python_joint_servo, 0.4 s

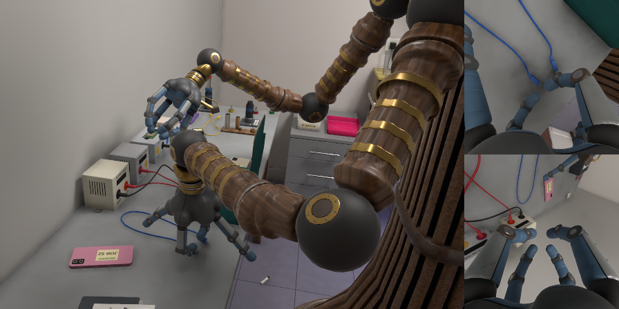R joints 50 27 -66 110 58 -72 -12, 706 -27 1028, 37 72 -58, 56 32 76, 35, tips 0 -28 179, 27 0 179, 0 27 179, -27 0 179. L joints 69 56 -111 113 59 -82 126, 521 224 832, -4 -16 -99, -24 -96 16, 19, tips 0 20 163, 146 0 157, 0 -19 163, -146 0 158. Torso joints 441. Base. Camera 329 1040 1465, 13 -90 -42, -98 -17 5
right.servo_j([0.881, 0.474, -1.146, 1.918, 1.012, -1.263, -0.207])
right.gripper.move(0.035)
right.move_thumb(0.000, -0.028, 0.179)
right.move_index(0.027, 0.000, 0.179)
right.move_middle(0.000, 0.027, 0.179)
right.move_ring(-0.027, 0.000, 0.179)
left.servo_j([1.208, 0.985, -1.929, 1.978, 1.023, -1.423, 2.205])
left.gripper.move(0.019)
left.move_thumb(0.000, 0.020, 0.163)
left.move_index(0.146, 0.000, 0.157)
left.move_middle(0.000, -0.019, 0.163)
left.move_ring(-0.146, 0.000, 0.158)
torso.move(0.441)
base.move(0.000, 0.000, 0.000)

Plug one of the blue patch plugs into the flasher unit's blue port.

right.move_index(0.028, 0.000, 0.179)
right.move_middle(0.000, 0.028, 0.179)
right.move_ring(-0.027, 0.000, 0.180)
left.servo_j([1.205, 0.966, -1.962, 1.929, 0.999, -1.382, 2.164])
left.move_thumb(0.000, 0.019, 0.163)
